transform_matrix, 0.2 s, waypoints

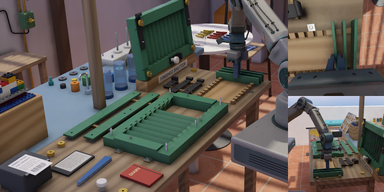R 541 -367 820, 0 0 -100, 18 -98 0, 9. Base. Camera -575 1304 1608, 66 -64 -40, -72 -69 -6
matrix: 0.985 0.175 0.004 0.541 0.175 -0.985 -0.002 -0.367 0.003 0.003 -1.000 0.820; gripper: 0.009
base: 0.000 0.000 0.000

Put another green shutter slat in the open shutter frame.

matrix: 0.985 0.175 -0.004 0.541 0.175 -0.985 0.003 -0.367 -0.003 -0.004 -1.000 0.826; gripper: 0.000
